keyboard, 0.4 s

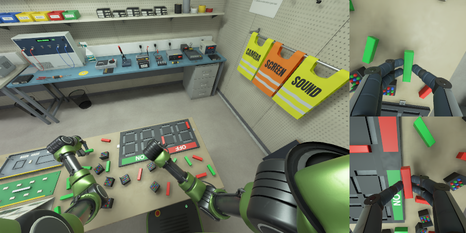R -125 752 301, -1 100 -1, 32 -1 -95, 13, tips 0 -16 145, 12 14 146, -12 15 146. L -621 784 346, 0 100 0, -35 0 94, 15, tips 0 16 145, 12 -16 146, -12 -16 147. Base. Camera 1626, 0 76 65, 100 0 0

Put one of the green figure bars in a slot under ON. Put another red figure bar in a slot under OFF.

R> d20 w60 e1 x13 L> d89 r20 w40 e25 x15 thumb 0 -6 -3 index 0 4 -2 middle 0 5 -2
